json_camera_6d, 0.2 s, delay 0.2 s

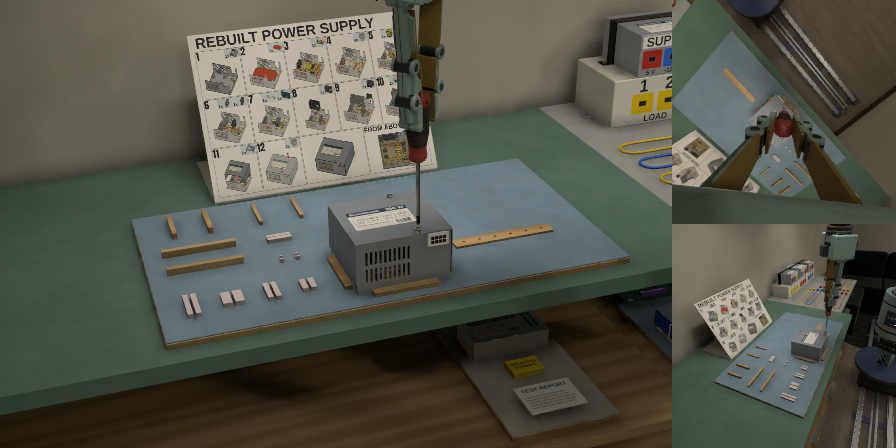R 113 -160 1439, 5 88 48, -56 42 -72, 30. Base. Camera 816, -3 -89 -46
{"arm": {"position": [0.113, -0.160, 1.439], "rotation": [0.830, 0.230, -0.507, -0.555, 0.418, -0.719], "gripper": 0.030}, "base": [0.000, 0.000, 0.000]}

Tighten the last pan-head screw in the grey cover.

{"arm": {"position": [0.114, -0.151, 1.444], "rotation": [0.739, 0.287, -0.609, -0.672, 0.373, -0.640], "gripper": 0.021}, "base": [0.000, 0.000, 0.000]}
